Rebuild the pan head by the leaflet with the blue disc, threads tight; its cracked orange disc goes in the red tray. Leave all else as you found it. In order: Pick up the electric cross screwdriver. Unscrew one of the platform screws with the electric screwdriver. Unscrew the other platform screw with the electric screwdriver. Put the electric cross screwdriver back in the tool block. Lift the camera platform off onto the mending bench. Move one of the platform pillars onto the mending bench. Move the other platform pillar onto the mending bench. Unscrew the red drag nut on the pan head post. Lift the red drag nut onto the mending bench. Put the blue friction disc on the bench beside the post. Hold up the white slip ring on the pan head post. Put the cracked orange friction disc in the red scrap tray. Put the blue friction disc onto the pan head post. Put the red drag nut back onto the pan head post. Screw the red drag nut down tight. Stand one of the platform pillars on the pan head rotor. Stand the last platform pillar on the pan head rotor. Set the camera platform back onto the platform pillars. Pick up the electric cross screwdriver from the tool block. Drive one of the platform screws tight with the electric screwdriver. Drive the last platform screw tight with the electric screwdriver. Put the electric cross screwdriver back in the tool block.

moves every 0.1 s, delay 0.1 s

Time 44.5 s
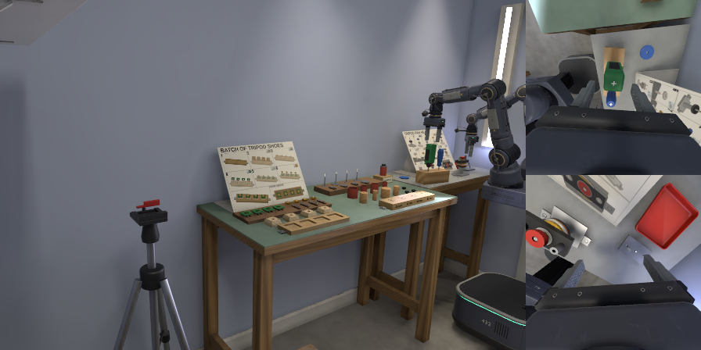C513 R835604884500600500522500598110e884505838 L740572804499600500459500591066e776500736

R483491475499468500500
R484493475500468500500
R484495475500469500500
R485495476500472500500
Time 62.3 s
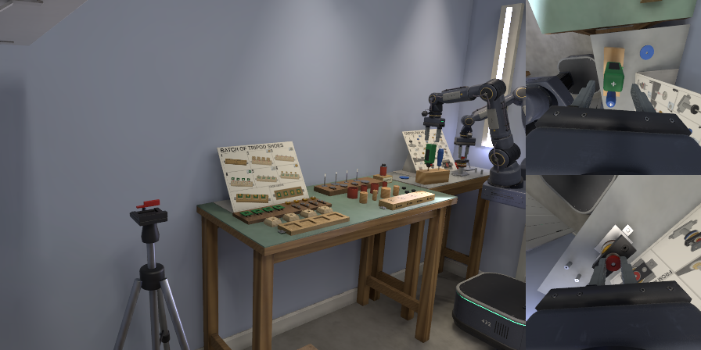C513 R815606861500600500400500503025e881508844 L740572804499600500459500591066e776500736

R501499500500440500500
R501499500500454500500
R501499500500475500500
hold
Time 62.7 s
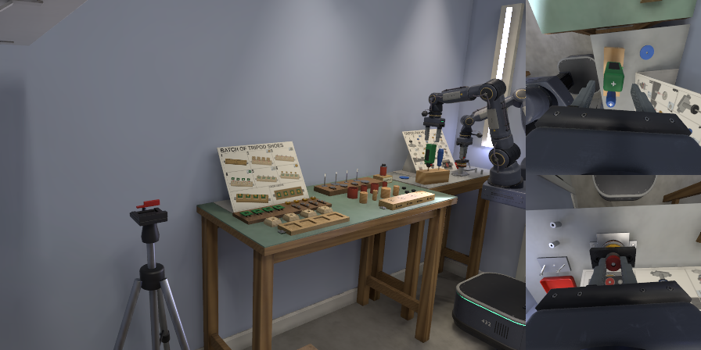C513 R815606861500600500425500434025e883511848 L740572804499600500459500591066e776500736

hold
hold
R501499500500501500511
hold
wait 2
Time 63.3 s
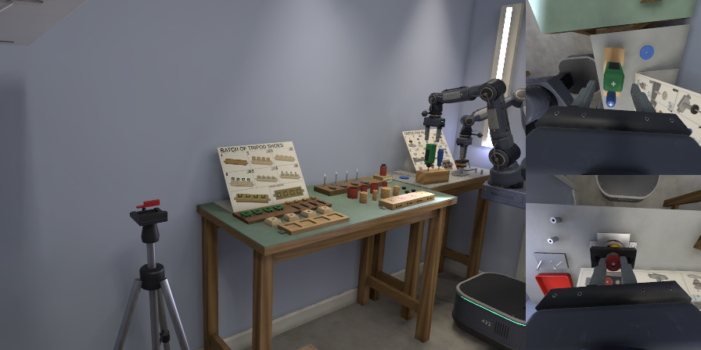C513 R815606861500600500425500433029e883511848 L740572804499600500459500591066e776500736

hold
hold
R501500498500513500500
R501500499500535500500
R501499499500552500500
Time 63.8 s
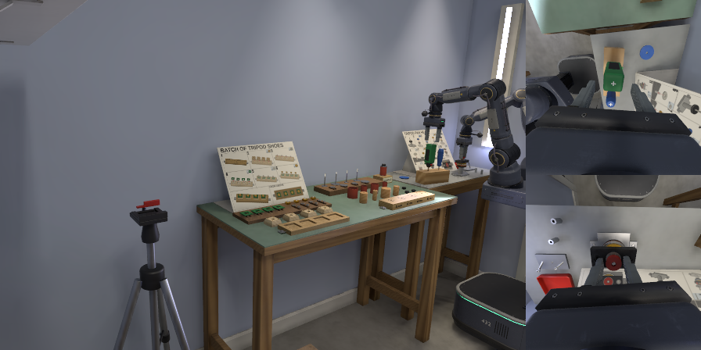C513 R815606861500600500421500439036e883511848 L740572804499600500459500591066e776500736

R500499499501559500500
R500499499501558500500
R501499499500558500500
R501499500500560500500
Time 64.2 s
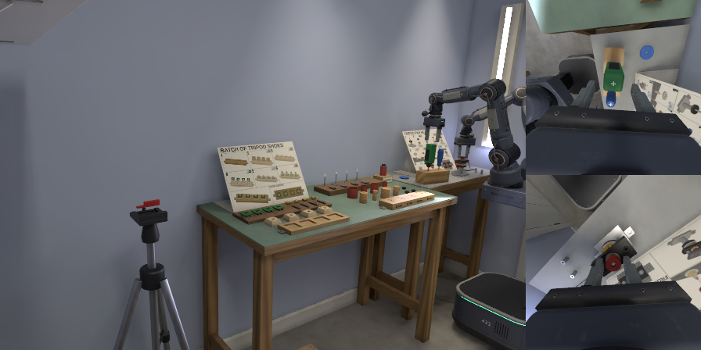C513 R815606861500600500401500512036e880508844 L740572804499600500459500591066e776500736

R501500500500560500500
R501500500500560500500
R501499499500559500500
R500499499500559500500
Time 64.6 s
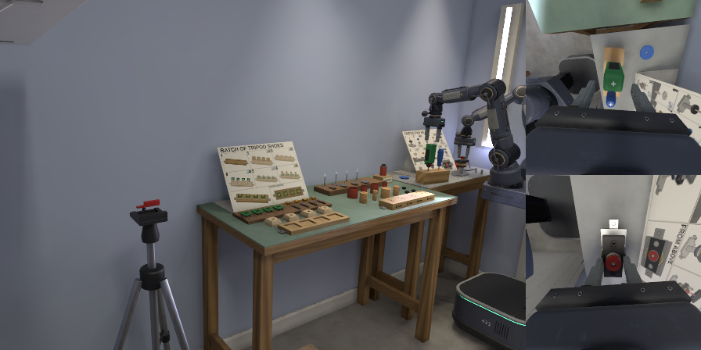C513 R815606861500600500453500588036e877505838 L740572804499600500459500591066e776500736

R501499499500558500500
R501500500500559500500
R501499500500559500500
R501499499500559500500
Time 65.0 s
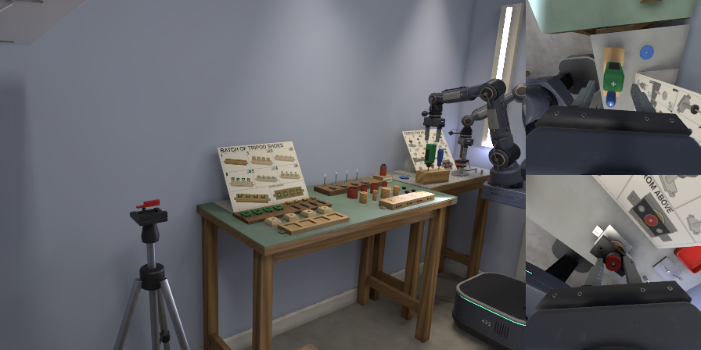C513 R815606861500600500535500594036e874504833 L740572804499600500459500591066e776500736

R501499499500558500500
R501500499500558500500
R501500500500559500500
R501500499500560500500
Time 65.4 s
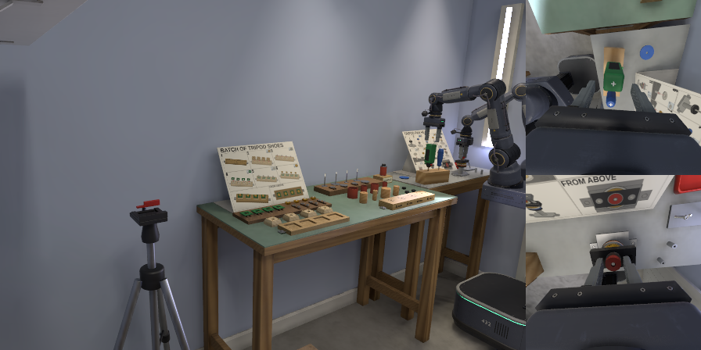C513 R815606861500600500593500537036e870502828 L740572804499600500459500591066e776500736

R501499499500559500500e486498483
R501499499500559500500
R500499500500558500500
R501500500500559500500
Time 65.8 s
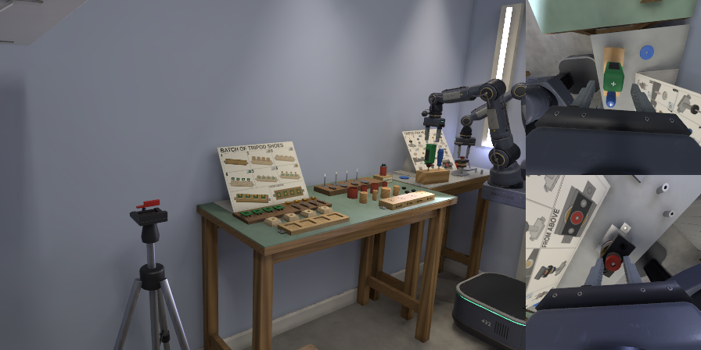C513 R815606861500600500589500454036e865502821 L740572804499600500459500591066e776500736

R501500500500559500500
R501500499500559500500
R501499499500559500500
R501499499500546500500
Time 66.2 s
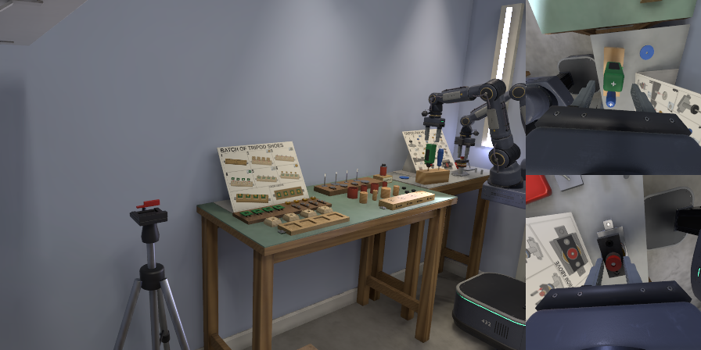C513 R815606861500600499525500403036e859502815 L740572804499600500459500591066e776500736

R501499500500525500500
hold
hold
hold
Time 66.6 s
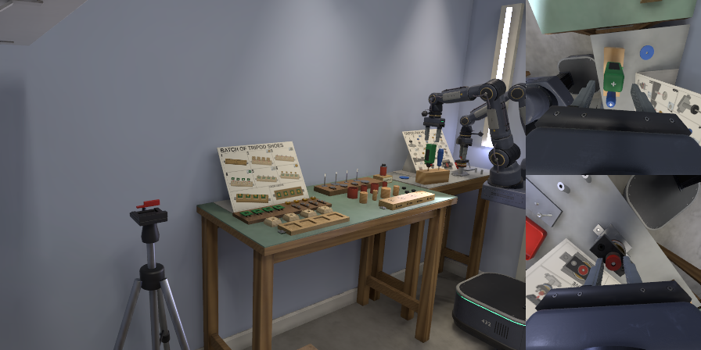C513 R815606861500600499493499400036e857502813 L739572804499600500459500591066e776500736

R501499499501499500480
hold
R501500499500500500500
hold
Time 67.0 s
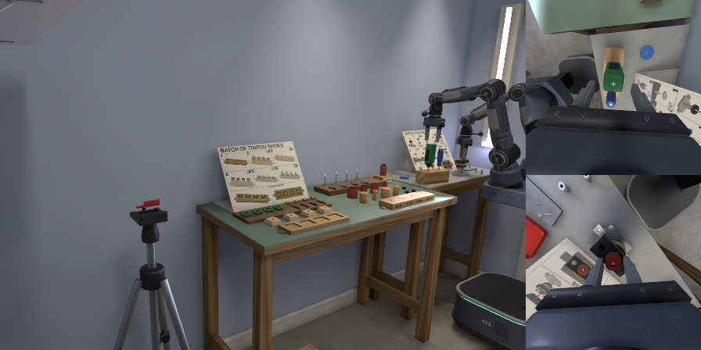C513 R815606861500600500494500400026e857502813 L740572804499600500459500591066e776500736

hold
hold
R501500499500487500500
R501500499500465500500
R501500499500448500500
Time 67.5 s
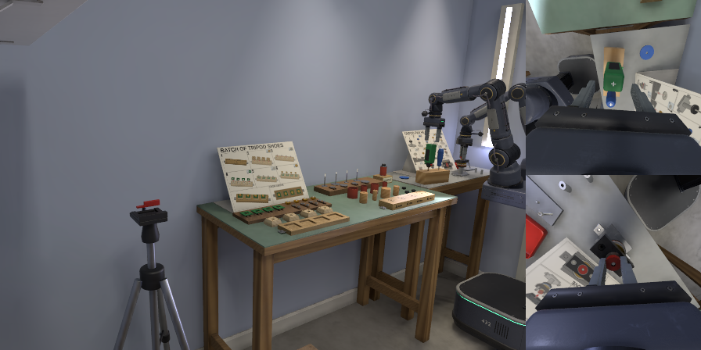C513 R815606861500600500500500400025e858502813 L739572804499600500459500591066e776500736

R501500500500442500500
R501500500500441500500
R501500500500440500500
R501500500500440500500
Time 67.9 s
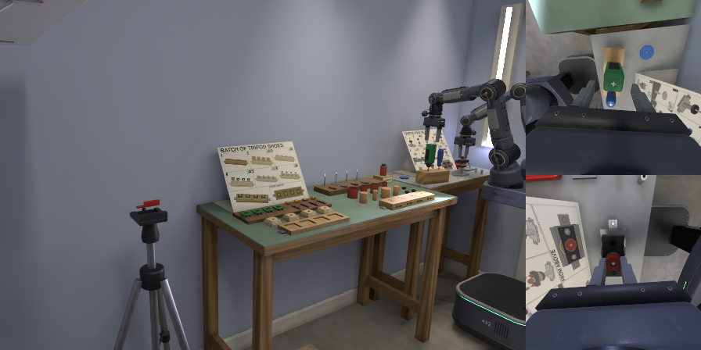C513 R815606861500600500578500437025e865501821 L740572804499600500459500591066e776500736

R501500500500441500500
R501500500500441500500
R501500500500440500500
R501500500500442500500
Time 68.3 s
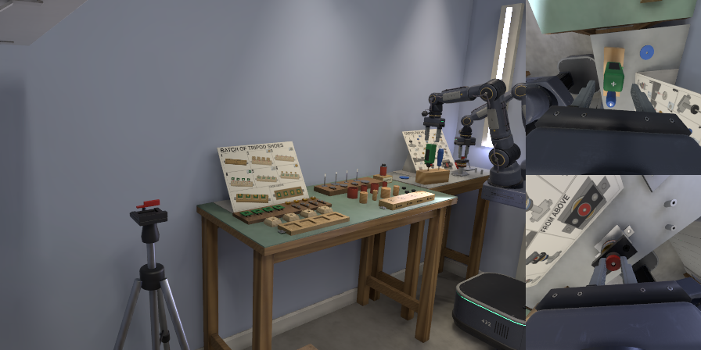C513 R815606861500600500600500507025e869502826 L740572804499600500459500591066e776500736

R501500500500441500500
R501500500500442500500
R501500500500440500500
R501500500500441500500
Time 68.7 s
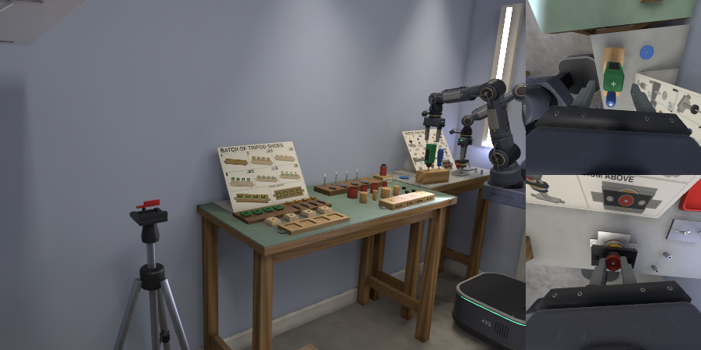C513 R815606861500600500554500584025e874504833 L740572804499600500459500591066e776500736

R500500500500441500500
R500500500500441500500
R500500500500440500500
R500500499500440500500
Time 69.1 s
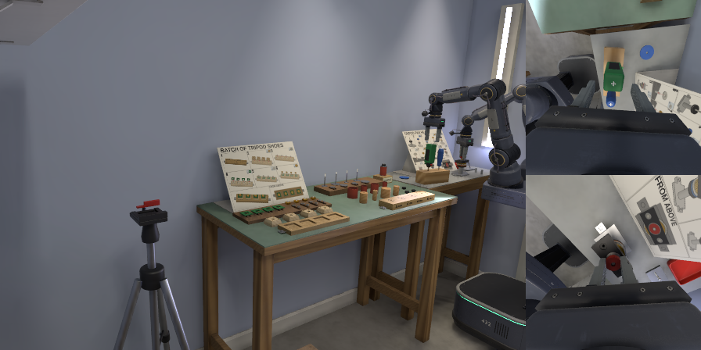C513 R815606861500600500472500596025e877506838 L740572804499600500459500591066e776500736

R501500499500441500500
R501500499500440500500
R501500499500441500500
R501500499500442500500
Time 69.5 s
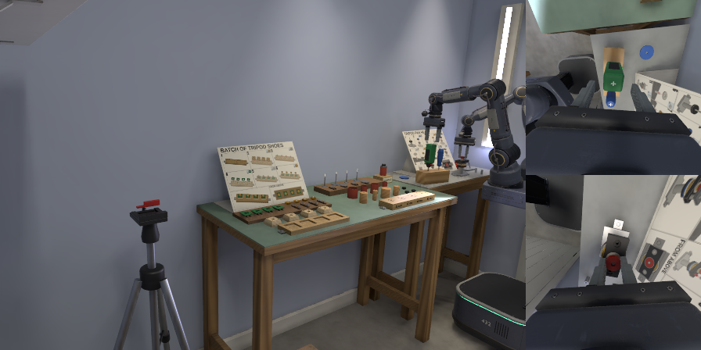C513 R815606861500600500414500552025e880507842 L740572804499600500459500591066e776500736

R501500499500441500500
R501500499500441500500
R501500499500441500500
R501500499500453500500
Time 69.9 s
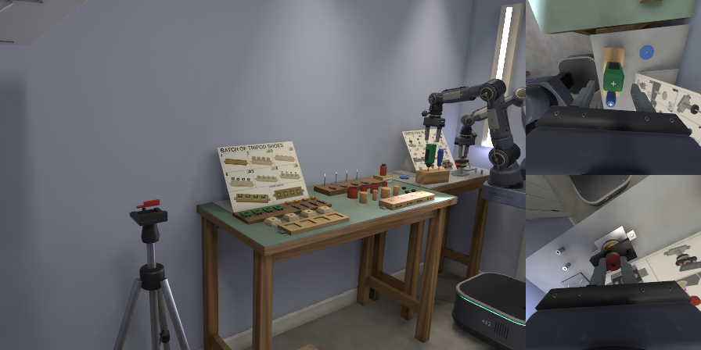C513 R815606861500600500404500471025e882510846 L740572804499600500459500591066e776500736

R501500499500475500500
hold
hold
hold
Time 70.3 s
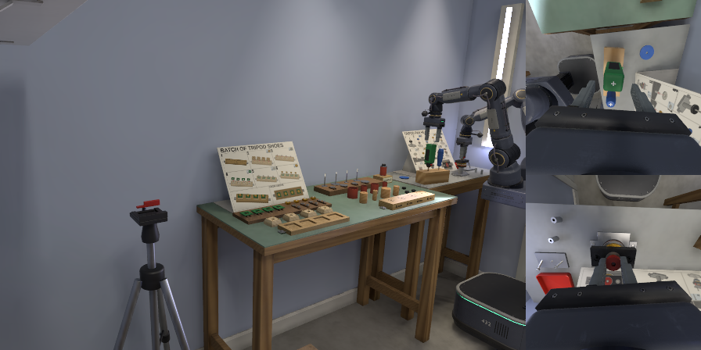C513 R815606861500600500425500434025e884512849 L740572804499600500459500591066e776500736

R501500499500500500511
hold
hold
hold
hold
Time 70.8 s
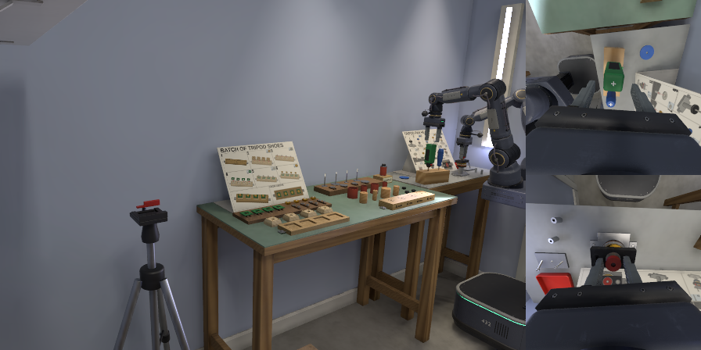C513 R815606861500600500425500434036e884512849 L740572804499600500459500591066e776500736

hold
R501499500500513500500
R501499500500536500500
R500499499500553500500
R500499499500558500500
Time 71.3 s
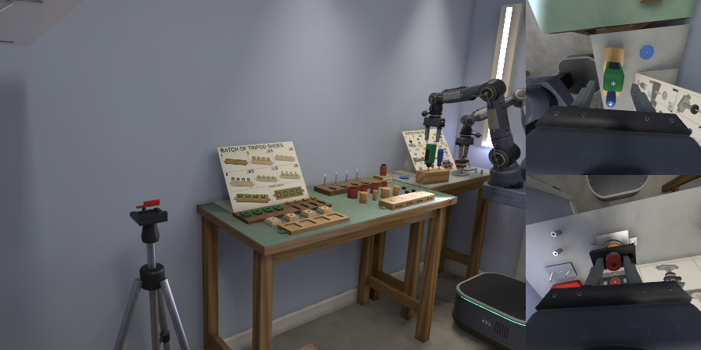C513 R815606861500600500404500471036e882510846 L740572804499600500459500591066e776500736

R501499499500559501500
R501499500500559500500
R501499500500560500500
R500500499500558500500
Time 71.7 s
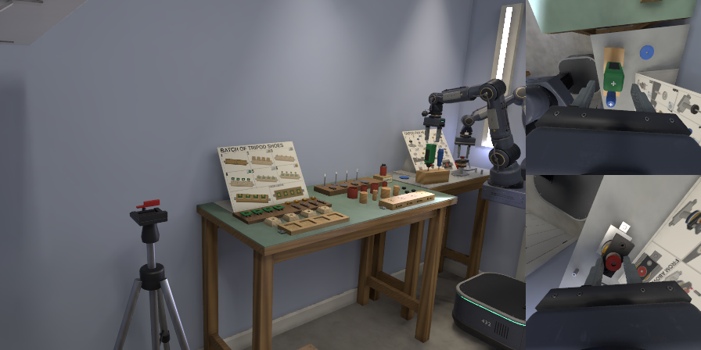C513 R815606861500600500415500552036e880507842 L740572804499600500459500591066e776500736

R501500499500559500500e491493486
R501499499500560500500
R501499500501559500500
R501499499500559500500
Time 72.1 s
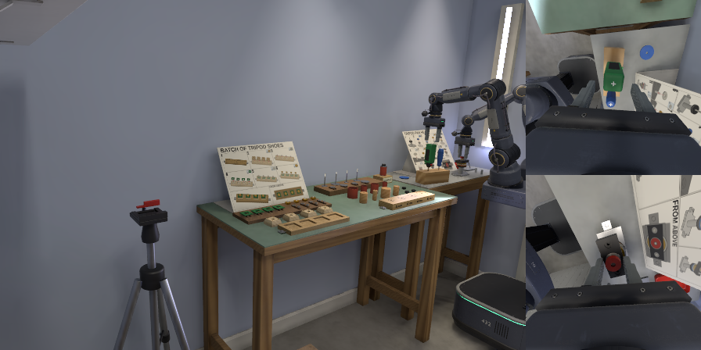C513 R814606861500600500472500596036e877505838 L740572804499600500459500591066e776500736

R501499499500559500500
R501499500500558500500
R501500500500559500500
R501500499500560500500
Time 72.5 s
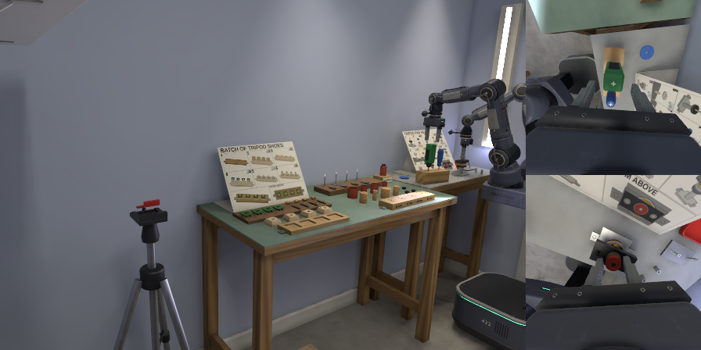C513 R815606861500600500561500579036e873503832 L740572804499600500459500591066e776500736

R501500499500560500500
R501499499500559500500
R501499500500559500500
R501499500500559500500
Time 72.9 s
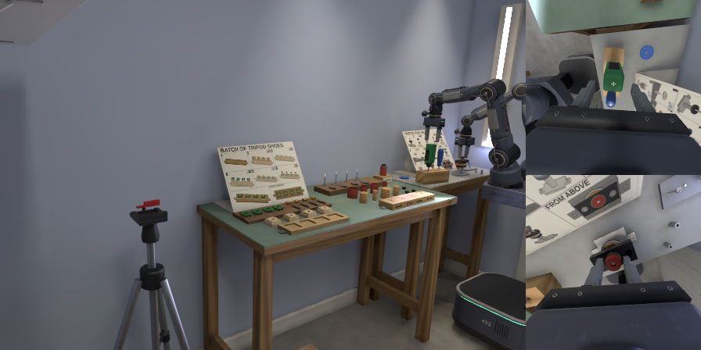C513 R815606861500600500600500506036e869502826 L740572804499600500459500591066e776500736

R501500499500559500500
R501500499500559500500
R501500499500559500500
R501499500500558500500
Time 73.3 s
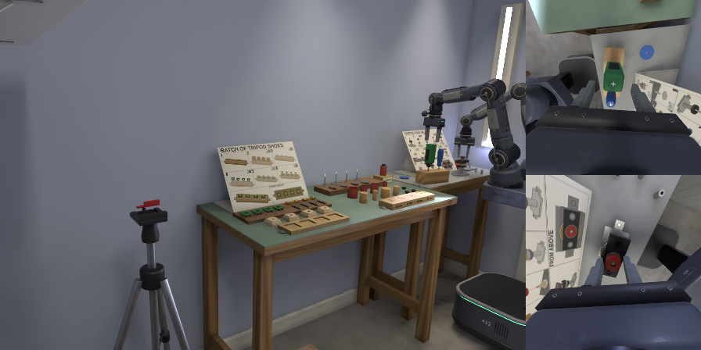C513 R815606861500600500570499429036e864502821 L740572804499600500459500591066e776500736

R501499500501559500500
R501499499501559500500
R501500499500547500500
R501500500500523500500
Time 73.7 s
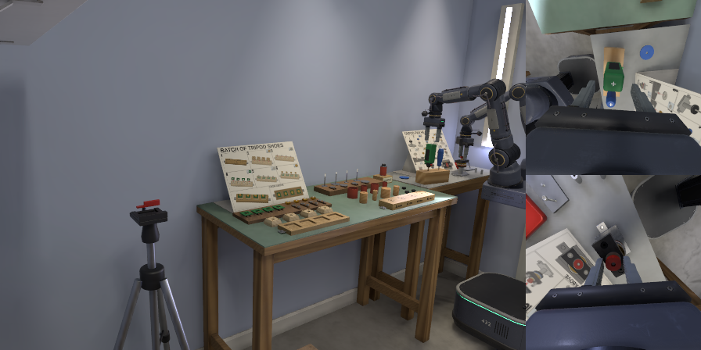C513 R815606861500600500499500400036e858502814 L739572804499600500459500591066e776500736

hold
R501499499
hold
R501499499500500500480
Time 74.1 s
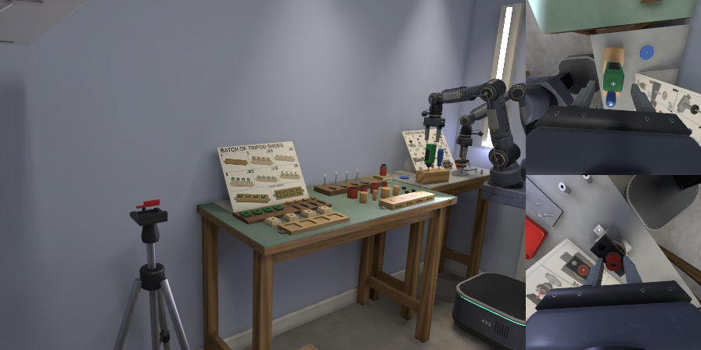C513 R815606861500600500494500400036e858502813 L740572804499600500459500591066e776500736

hold
hold
hold
hold
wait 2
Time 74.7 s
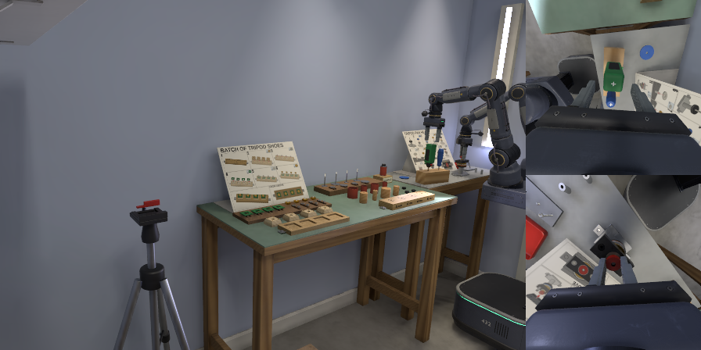C513 R815606861500600500494500400025e858502813 L740572804499600500459500591066e776500736

hold
R501500499500487500500
R501500499500465500500
R501500499500447501500
R501500500500442501500
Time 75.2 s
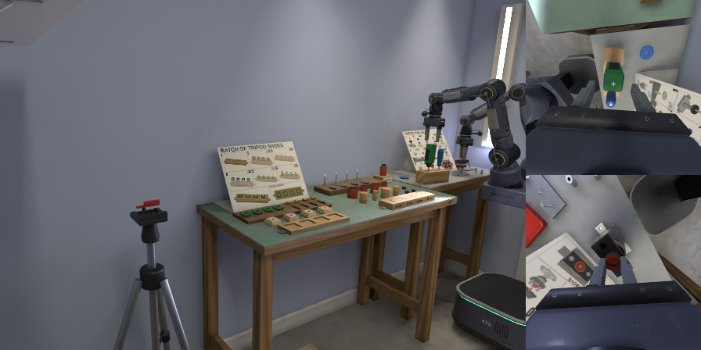C513 R815606861501600500525500403025e861502817 L740572804499600500459500591066e776500736

R501500500500442500500
R501500500500440500500
R501500500500440500500
R501500500499442500500
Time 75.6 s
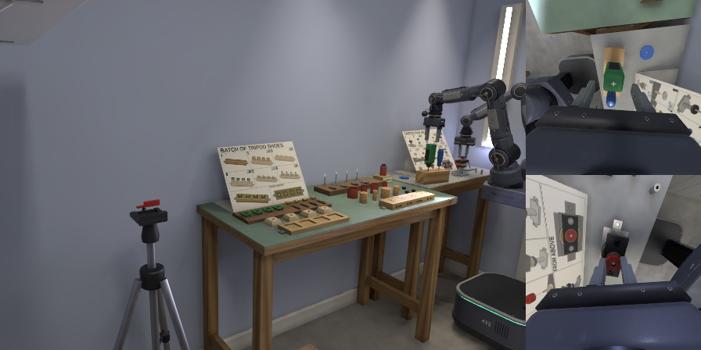C513 R815606861500600500589500455025e867502824 L740572804499600500459500591066e776500736

R501500500499442500500
R501500500500441500500
R501500500500441500500
R501500500500441500500
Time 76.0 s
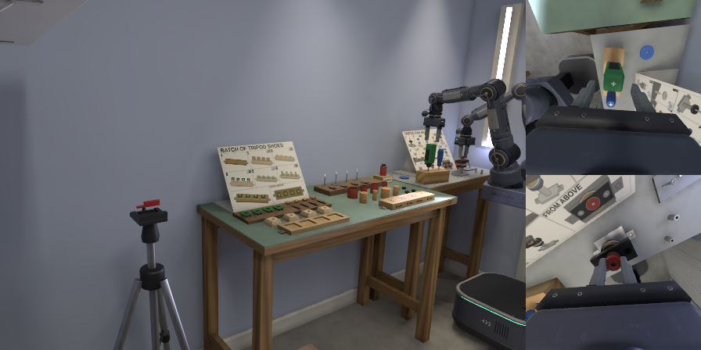C513 R815606861500600500593500536025e871503830 L740572804499600500459500591066e776500736

R501500500500440500500
R501500500500441500500
R501500500500441500500
R501500500500440500500
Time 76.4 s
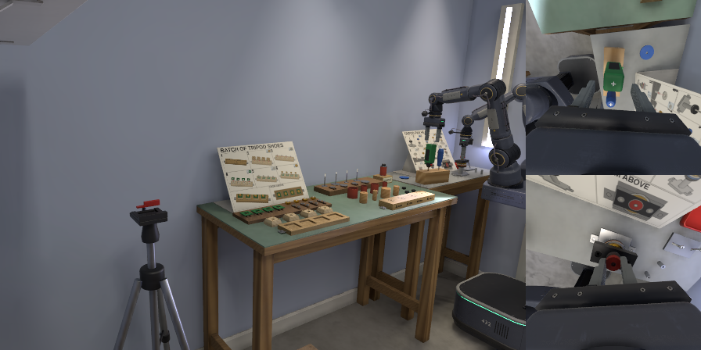C513 R815606861500600500545500590025e874504834 L740572804499600500459500591066e776500736

R500500500500441500500
R500500500500440500500
R500500499500440500500e505504509
R501500499500441500500
